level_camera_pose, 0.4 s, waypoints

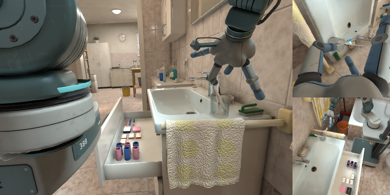R 249 55 505, 14 69 71, 80 -50 33, 41, tips 0 -30 158, 124 0 138, 0 30 158, -124 0 138. Camera 995, -1 22 97, 100 5 0
R562514376514569571580450533041t500500500i500500500m500500500r500500500

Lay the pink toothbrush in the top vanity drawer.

R562514376514569571580450532026t500505499i499500500m500493498r501500500
